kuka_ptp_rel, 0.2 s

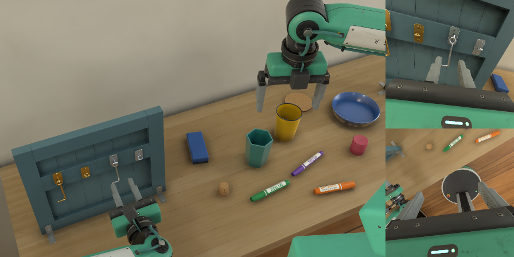R joints 122 7 -90 85 -59 96 -100, 494 84 410, 0 0 -100, 0 -100 0, 110. L joints 81 86 -123 135 -40 -79 -59, 497 453 155, 95 33 0, 33 -94 5, 32. Torso joints 577. Camera -236 357 1080, 71 -7 -71, -8 -100 2

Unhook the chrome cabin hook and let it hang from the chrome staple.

R: PTP_REL {A1 -0.06, A2 -0.03, A3 -0.03, A4 -0.12, A5 -0.03, A6 0.01, A7 -0.09}
L: PTP_REL {A1 -3.19, A2 1.45, A3 -1.32, A4 4.36, A5 -3.91, A6 -3.90, A7 -0.54}
